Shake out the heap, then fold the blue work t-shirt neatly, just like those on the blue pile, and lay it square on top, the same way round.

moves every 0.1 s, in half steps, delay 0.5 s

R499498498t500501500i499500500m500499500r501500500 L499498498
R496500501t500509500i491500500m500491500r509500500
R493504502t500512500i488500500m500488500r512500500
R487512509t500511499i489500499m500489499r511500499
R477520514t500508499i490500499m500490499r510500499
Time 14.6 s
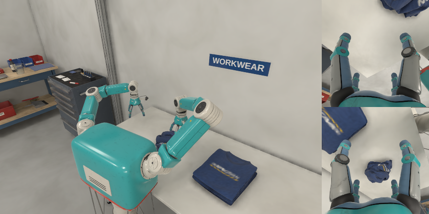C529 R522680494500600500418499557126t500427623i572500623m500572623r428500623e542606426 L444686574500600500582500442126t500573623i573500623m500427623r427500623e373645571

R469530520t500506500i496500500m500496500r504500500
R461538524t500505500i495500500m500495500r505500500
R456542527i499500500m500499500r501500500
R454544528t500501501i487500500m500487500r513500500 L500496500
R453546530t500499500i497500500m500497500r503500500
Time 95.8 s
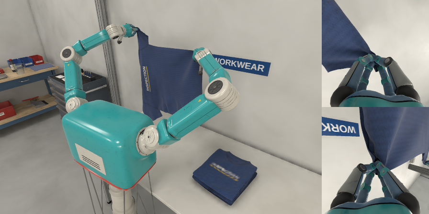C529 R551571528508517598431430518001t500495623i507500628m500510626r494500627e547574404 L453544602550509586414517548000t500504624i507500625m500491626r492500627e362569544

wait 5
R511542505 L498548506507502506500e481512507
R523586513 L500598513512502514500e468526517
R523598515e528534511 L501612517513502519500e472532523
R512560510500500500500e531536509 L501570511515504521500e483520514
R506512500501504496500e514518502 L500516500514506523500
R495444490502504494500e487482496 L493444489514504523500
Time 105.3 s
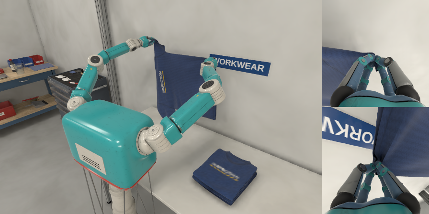C529 R583594571542504590419458540001t500495623i507500628m500510626r493500627e551593450 L481568644568500573446433550000t500504624i507500625m500491626r493500626e392586558

hold
R497494497 L497494495
hold
hold
hold
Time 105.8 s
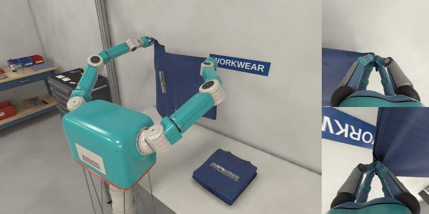C529 R583593571542503591418458540001t500495623i507500628m500510626r493500627e551594450 L481568644568500573446433550000t500504624i507500625m500491626r493500626e392586558

hold
hold
hold
R496502493 L495500494500502500500e495494496
R493508488499500502500 L492508491498502499500
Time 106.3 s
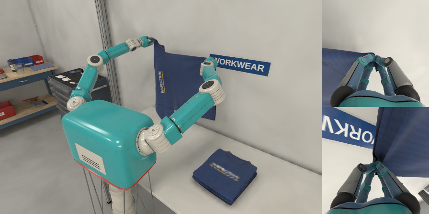C529 R583593571542503591418458540001t500495623i507500628m500510626r493500627e551594450 L481568643568500573446433550000t500504624i507500625m500491626r493500626e391586558

R489518480498498501500 L486520483496502499500
R481526473497496503500 L480528475496504501500
R474536463496494505500 L472536467495506503500
R470536455496494505500e523504453 L469538457491508502500
R464534447496492507500 L463534449489512503500
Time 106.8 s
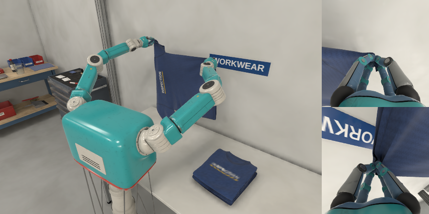C529 R583594570542503591418458540001t500495623i507500628m500510626r493500627e551594450 L480569643569500573446433551000t500504624i507500625m500491626r493500626e391585558

R461530442493488508500 L459528444487514502500e428490489
R458526437493488508500 L455526441484514504500
R458524437493488508500 L454526438484514504500
R458526437493486508500 L454526438484516504500
R459530442491486510500 L457530443482516503500
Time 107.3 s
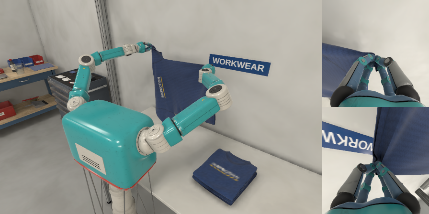C529 R577603562538508592418456537001t500495623i507500628m500510626r494500627e556595441 L475578635572505569450436558000t500504624i507500625m500491626r493500627e377585559

R461532442491484510500 L459530444480514502500
R461532442491482510500 L461532442480514502500e445508481
R461534442491482510500 L461534442479516502500
R463534443491484510500 L460536444479516500500
R462538445491484510500 L460538446479514500500
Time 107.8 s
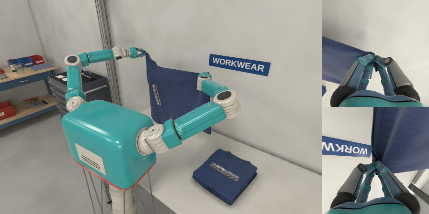C529 R565612546526517595418451531001t500496623i507500628m500510626r494500627e561596425 L463587619581517557460444573000t500504624i507500625m500491626r493500626e358584555

R464540447491482510500 L460540446479514502500
R464540445493482510500 L462540445479516502500m500539467
R464540445493482510500 L462542447479514502500
R466544448489482509500 L463542449479514502500
R466542452490484505500 L464542452480512502500
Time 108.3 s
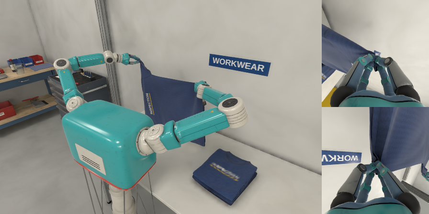C529 R555622530510527596419446523001t500496623i507500628m500510626r494500627e562596410 L452597603587527542471458586000t500504623i507500625m500491626r493500627e342588551

R466546452491484503500 L464546452482512505500
R466550452491484503500 L466548452483510507500t500476482
R468548453491484502500 L466548452483510507500
R470550455491484502500 L468550453483510507500
R469552457491486502500 L468554455483510507500
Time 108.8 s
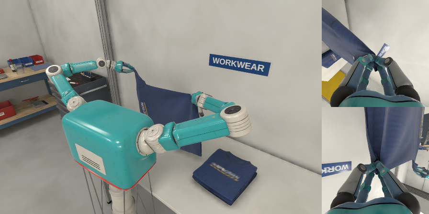C529 R546633518493534594421440516001t500496623i507500628m500510626r494500627e560597398 L443608590590534526482474595000t500503623i507500625m500490626r493500626e329596547

R469554457491486502500 L467554457483510507500
R469554457489484501500 L469554457483510507500
R469554457489484501500 L472556456485510508500
R470556460491484502500 L471556458485510508500
R473558458491484502500 L470556460485510508500
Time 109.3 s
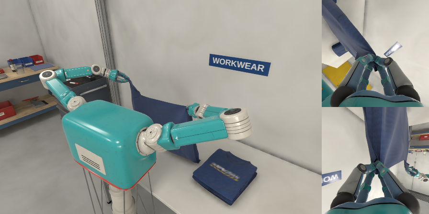C529 R537647505479541588421439509001t500496623i507500628m500510626r494500627e558596391 L434621577590542511493489599000t500503623i507500625m500490626r493500626e321602541

R475558459494486500500 L470558460485510508500
R474556463495486496500e512534493 L472558460489508509500
R474558463497486497500e513534500 L472560460490506512500
R476558463497486497500t500522483e512530502 L474558463490506512500e489514488
R476560463497486497500 L474560463488508511500
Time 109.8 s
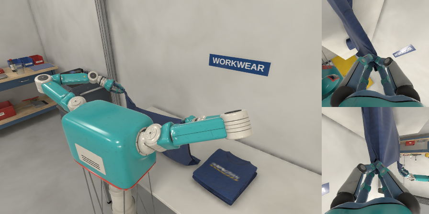C529 R528662493466548581421439503000t500496623i507500628m500510626r494500627e558597390 L426637565587548497502504600000t500503623i507500625m500490626r493500626e315607536

R475560465495486496500 L474560463490508512500
R477558466496486499500 L475562465490506512500
R478558468496486499500 L476560468491506510500
R481550473497488497500 L481550473491506508500
R485540479497492497500 L484540478494504507500
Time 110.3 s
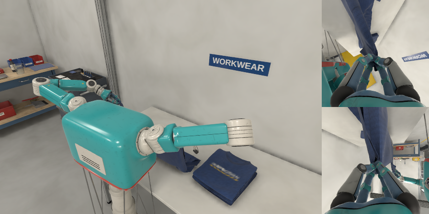C529 R520681481456553572420441495000t500496623i507500628m500510626r494500627e560605389 L418655553582556484509516598000t500503623i507500625m500490626r493500626e311609531

R489526486498494499500 L488528484496502505500
R494516492 L493516489497502503500
R497506495
hold
hold
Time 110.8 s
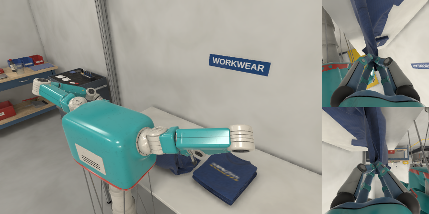C529 R514696473449557565420442487000t500496623i507500628m500510626r494500627e564614392 L412671545576560474512526596000t500503623i507500625m500490626r493500626e311610531

hold
R500498500 L500498500
R502500501 L502500501
hold
hold
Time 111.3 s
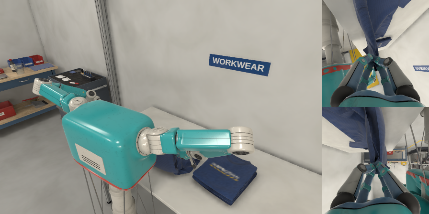C529 R513700471447557563420442486000t500496623i507500628m500510626r494500627e565617393 L411674543574561473513527595000t500503623i507500625m500490626r493500626e311610532

hold
hold
R500498500
hold
hold
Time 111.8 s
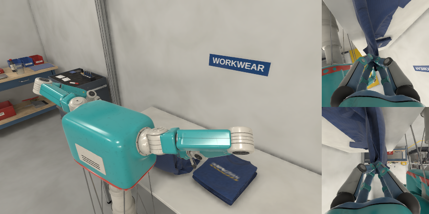C529 R513700471447557563420442486000t500496623i507500628m500510626r494500627e565617393 L411675543574561473513527595000t500503623i507500625m500490626r493500626e312610533

hold
R501494502501500496500 L501492502502498501500
R504488507502500494500 L503486509502496499500
R507476517505502491500 L507476517503496497500
R511466526507502485500 L511464526506492495500
R514456536509504478500 L515454534508488494500
R516450543512504474500i457500465 L519446541509486492500
R518446545512506474500 L520442544509486490500
R521444548512506472500 L522440546511486491500
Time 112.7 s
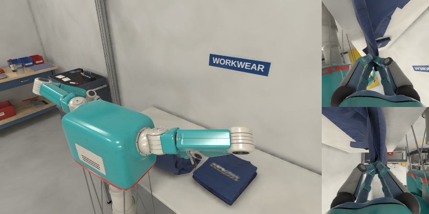C529 R514699472449558564419444486000t500496623i507500628m500510626r494500627e565616393 L411674544575561474511526596000t500503623i507500625m500490626r493500626e311610532

R523446549514506473500 L523440547511486491500
R525444549514506473500 L526440545511484491500
R524446545512506472500 L527440544509484490500
R524444545512506472500e501478523 L527440544511484491500
R527444544511506476500 L527442544511486491500
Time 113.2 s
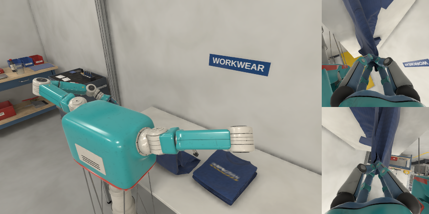C529 R518689482461561569410460484000t500497622i508500628m500511626r494500627e564614392 L415663553580559485504520598000t500503623i507500625m500490626r493500626e311609531

R528444544509506478500 L529442542513486491500
R528444544509508478500 L530442540512486493500
R528442544508510480500 L532440541512486493500
R529442542508510480500 L531440543514486494500
R529442542508508480500 L530440540514486494500
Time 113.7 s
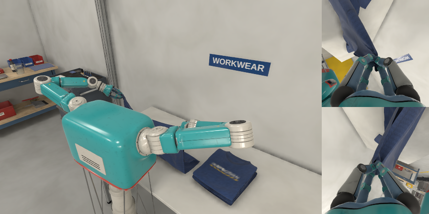C529 R526673497483559579402489487000t500497622i508500628m500511626r494500627e564610396 L423646567585552504490509599000t500503623i507500625m500490626r493500626e313607534

R527440544508508480500 L530440540512486493500
R528440544506508479500 L531440543512484493500e529482523
R528442544506508479500 L531440543514484494500e531478522
R529442542508510480500 L531440543515486492500e533476521
R529442542508510480500 L531444543514486494500
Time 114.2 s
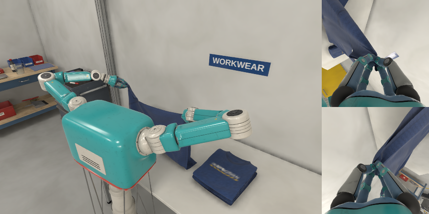C529 R534658509500554584401510494000t500497622i507500628m500510626r494500627e564604403 L431631580587545521477499597000t500502623i507500625m500490626r493500626e319604540

R528444544508508480500 L531444543514486494500
R530446547508508480500e489478536 L530444545512486493500
R530448547508508480500 L532446545512486493500
R530448547508508480500 L532446545514484494500
R532450545508510481500 L534450546514484494500
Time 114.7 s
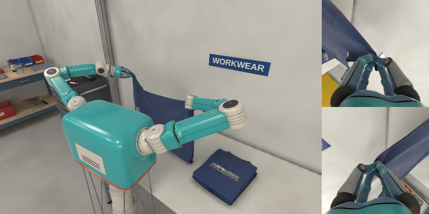C529 R543643521516547587404529503000t500497622i508500628m500510626r494500627e562598411 L440615592585537538464489593000t500502623i507500625m500490626r493500626e327599546

R534452548507508483500 L534452546514486494500
R533454550507508483500 L534454548512488495500e551484519
R533456550507508483500 L535454550510488495500e554484516
R533458550507508485500 L536454548510488495500e556488517
R535460550506508487500 L535458550510488495500e558490515
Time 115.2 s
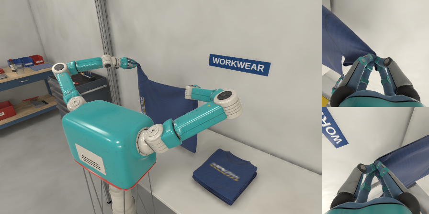C529 R551629534531536588412546512000t500497622i507500628m500510626r494500627e560593421 L449601605581527552451480585000t500502623i508500625m500490626r493500626e338594553

R534458552508506488500 L537458551510490495500
R536460555508506486500 L538458553511490497500
R536462553506508487500 L536458553509488497500
R536462553506508487500 L538460553509488497500
R536462555508508486500 L538462553510488495500e578498505
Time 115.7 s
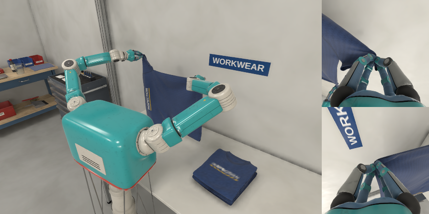C529 R561617548542526587421557521000t500497622i507500628m500510626r494500627e557591432 L459589619575517564441474576000t500502623i507500625m500490626r493500626e353590558

R538466555508508488500 L539464551510490495500e582500500
R536466553506506487500 L537462551509490497500e587504497
R530472545505506489500 L530468545509490497500e583510496
R524478537505506491500 L524474537507492496500e575512493
R516486522504504495500 L514482523505494497500
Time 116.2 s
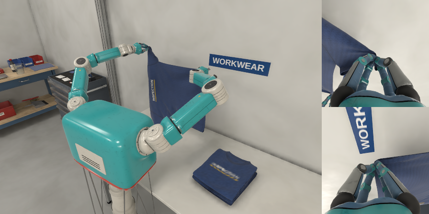C529 R572607563550515585430565530000t500497622i508500628m500511626r494500627e552591446 L470579634569509572433470568000t500502623i507500625m500490626r493500626e372589561

R509488511503502497500 L507486512
R503490503 L501492502502498499500
R498494499501500498500 L500494500
hold
hold
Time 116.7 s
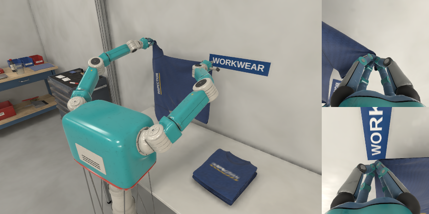C529 R581600577556505583439570537000t500497622i508500628m500510626r494500627e545595460 L479572648563502578427468560000t500502623i508500625m500490626r493500626e393590560

hold
hold
R497494497 L497494497
hold
L497494495
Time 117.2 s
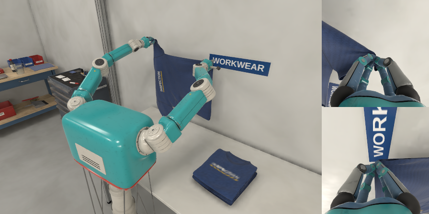C529 R582599579557504582441571538000t500497622i508500628m500511626r494500627e543596463 L481570650561500579425467558000t500502623i508500625m500490626r493500626e398591560

hold
hold
hold
hold
hold
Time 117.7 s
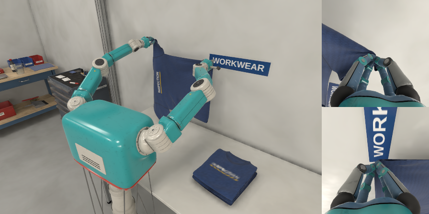C529 R582598579557504582441571538000t500497622i508500628m500511626r494500627e543596463 L481570650561500579425467558000t500502623i508500625m500490626r493500626e398591560

hold
hold
hold
hold
hold
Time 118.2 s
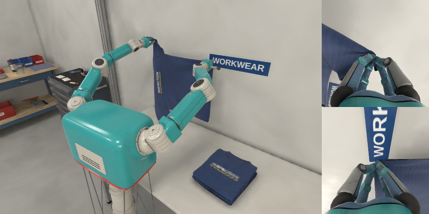C529 R582598579557504582441571538000t500497622i508500628m500511626r494500627e543596463 L481570650561500579425467558000t500502623i508500625m500490626r493500626e398591560

hold
hold
hold
hold
R499502496 L499502498
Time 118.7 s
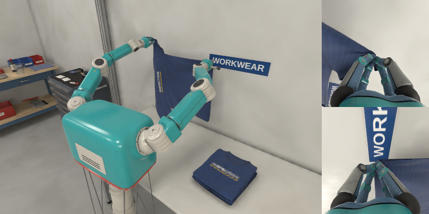C529 R582598579557504582441571538000t500497622i508500628m500511626r494500627e543596463 L481570650561500579425467558000t500502623i508500625m500490626r493500626e398591560

R499510496 L499512498
R500524494 L496526499
R500538494 L496538499
R500548492 L497550495
R499556489e515522492 L494558492
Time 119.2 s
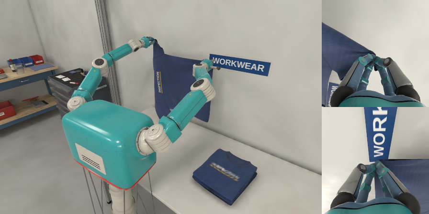C529 R582598579557504582441571538000t500497622i508500628m500511626r494500627e543596463 L481570650561500579425467558000t500502623i508500625m500490626r493500626e398591560

R494556484497500503500 L489558486498504501500
R485552479495498509500 L485554481493506502500
R480548469493496510500 L477550472491506502500e451508510
R476546461493496508500 L474550463491506502500e443508508
R472544456493498508500 L470546455491506503500e436520510
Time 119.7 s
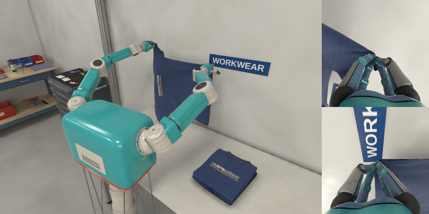C529 R582606578557504582441571538000t500497622i508500628m500511626r494500627e547600462 L480577650561500579425467558000t500502623i508500625m500490626r493500626e393594563

R466544452493496510500 L464546452491506503500
R463542449493496510500 L461544449489506503500
R462540445493496508500 L460544444489506503500e435524499
R462540445493496508500 L460542444491506502500
R464542447493496510500 L461546449491506502500
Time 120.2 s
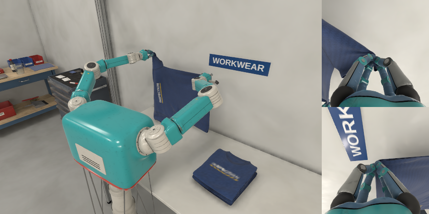C529 R579622572555511583435569534000t500497622i508500628m500511626r494500627e552603456 L476595644565505576428470563000t500502623i508500625m500490626r493500626e380599566

R466542452493496510500 L466542452489508503500e448518493
R470542453492496512500 L468542455486510504500e452518492
R470542453492494514500 L468544455484512506500e454504486
R468542455492492514500 L466544454484512506500
R470542455492492514500 L466542454484512506500
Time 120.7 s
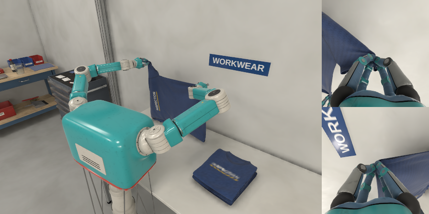C529 R569635558550521584428564527000t500497622i508500628m500511626r494500627e558603445 L466608630568514572433474569000t500502623i507500625m500490626r493500626e362605567

R470542453492494514500 L468544455483512507500
R470542455492494514500 L468542455482512505500
R470542455492492514500e508504473 L466542454482512505500
R470540455492492514500 L465542456484512506500
R468542453492494514500 L466542454484512506500
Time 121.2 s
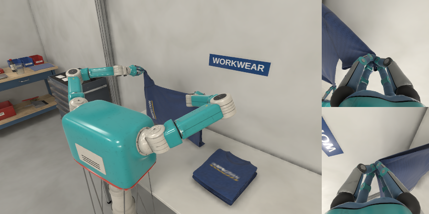C529 R560648546543533584420557519000t500497622i508500628m500511626r494500627e561605437 L457621617574525563440481578000t500502623i508500625m500490626r493500626e349608564

R470542453491494516500 L468546455483514507500
R470542455491492516500 L468544455483514507500
R470542455491492516500t500520485r540500467 L468542455483512507500
R470542455491494516500 L468544455484512510500
R472542456489494516500 L468544455486512511500
